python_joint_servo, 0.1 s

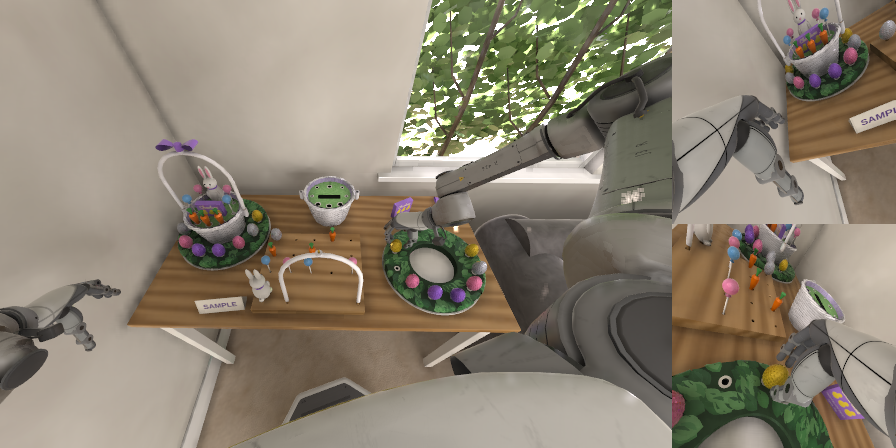R joints 86 75 -130 101 -140 -3 -128, 514 -366 94, 2 1 -100, 76 64 2, 40, tips 14 22 135, 26 79 136, 6 77 135, -11 45 64. L joints -12 58 -1 134 37 -71 35, 465 441 185, 0 0 -100, -100 0 0, 104, tips 9 10 133, 25 -112 135, 6 -113 135, -11 -113 131. Torso joints 789. Base. Head -17 49. Camera 129 -23 725, 63 -19 -75, -29 -96 0
right.servo_j([1.498, 1.314, -2.273, 1.770, -2.449, -0.060, -2.242])
right.gripper.move(0.040)
right.move_thumb(0.014, 0.022, 0.135)
right.move_index(0.026, 0.079, 0.136)
right.move_middle(0.006, 0.077, 0.135)
right.move_ring(-0.011, 0.045, 0.064)
left.servo_j([-0.204, 1.004, -0.010, 2.338, 0.648, -1.247, 0.610])
left.gripper.move(0.104)
left.move_thumb(0.009, 0.010, 0.133)
left.move_index(0.025, -0.112, 0.135)
left.move_middle(0.006, -0.113, 0.135)
left.move_ring(-0.011, -0.113, 0.131)
torso.move(0.789)
base.move(0.000, 0.000, 0.000)
head.move(-0.298, 0.851)

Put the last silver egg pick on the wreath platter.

right.servo_j([1.590, 1.303, -2.316, 1.814, -2.419, -0.020, -2.206])
right.gripper.move(0.057)
right.move_thumb(0.013, 0.013, 0.134)
right.move_index(0.025, 0.089, 0.135)
right.move_middle(0.006, 0.088, 0.135)
right.move_ring(-0.011, 0.043, 0.068)
left.servo_j([-0.203, 1.004, -0.010, 2.336, 0.649, -1.247, 0.610])
head.move(-0.296, 0.851)
